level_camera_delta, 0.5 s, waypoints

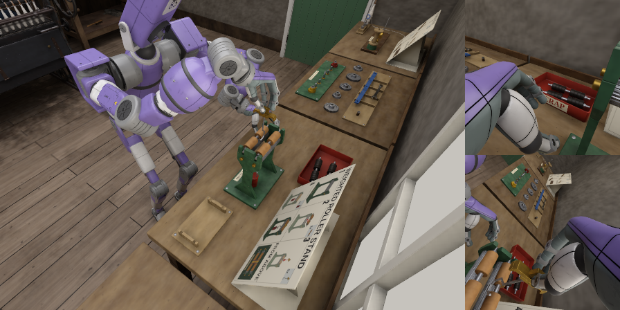R 109 460 624, 33 93 -16, 63 -10 77, 4, tips 15 35 125, 22 54 126, 4 56 125, -12 49 122. L 164 701 767, 33 73 -60, -94 20 -27, 51, tips 15 -14 124, 21 -80 126, 4 -80 125, -13 -81 122. Base. Camera 835, 2 73 68, 100 -3 0

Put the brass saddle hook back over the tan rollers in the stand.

R507582509501500499496t502509497i498492496m500498500 L441560455475470506501t500500500i500500500r500500500 B500500499
